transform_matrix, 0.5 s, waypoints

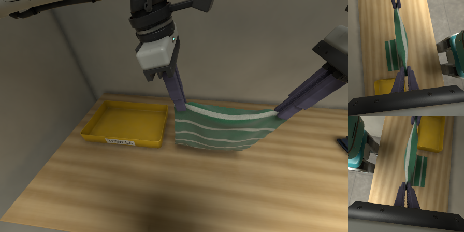R 417 -233 1147, 7 28 -96, 100 -1 7, 7. L 422 17 1147, 7 -28 -96, -100 2 -8, 10. Base. Head 6 45. Camera 151 8 1371, 71 7 -70, 10 -100 0
right matrix: -0.006 0.997 0.071 0.417 0.961 -0.014 0.275 -0.233 0.276 0.070 -0.959 1.147; gripper: 0.007
left matrix: -0.041 -0.997 0.066 0.422 -0.961 0.021 -0.275 0.017 0.273 -0.075 -0.959 1.147; gripper: 0.010
base: 0.000 0.000 0.000
head: 0.098 0.781

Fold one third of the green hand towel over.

right matrix: 0.010 1.000 0.019 0.380 0.960 -0.015 0.280 -0.234 0.280 0.016 -0.960 1.117; gripper: 0.008
left matrix: -0.023 -1.000 0.014 0.386 -0.961 0.018 -0.277 0.024 0.276 -0.020 -0.961 1.116; gripper: 0.005
